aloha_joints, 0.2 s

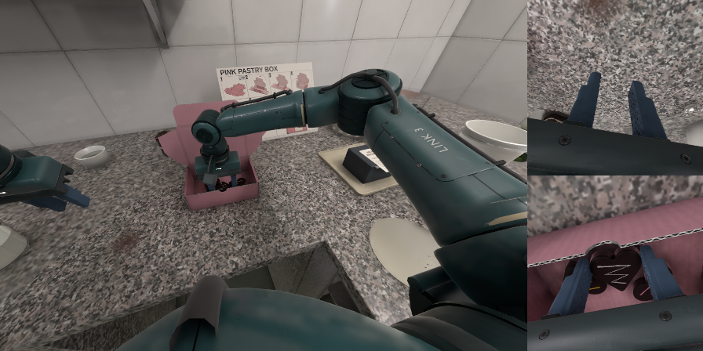R joints 101 10 -109 81 100 -74 69, 498 -2 26, 7 -1 -100, 0 100 -1, 52. L joints 106 72 -91 125 86 -87 53, 424 290 140, 34 0 -94, 0 100 0, 31. Torso joints 358. Base. Head -15 42. Camera 110 -22 413, 72 -19 -67, -26 -97 0
[1.845, 1.250, -1.583, 2.174, 1.503, -1.516, 0.924, 0.28, 1.761, 0.170, -1.900, 1.413, 1.740, -1.292, 1.201, 0.47, 0.358, 0.000, 0.000, 0.000, -0.264, 0.734]

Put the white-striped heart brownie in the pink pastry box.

[1.843, 1.246, -1.584, 2.170, 1.502, -1.516, 0.923, 0.28, 1.742, 0.166, -1.906, 1.403, 1.728, -1.281, 1.198, 0.59, 0.358, 0.000, 0.000, 0.000, -0.266, 0.733]
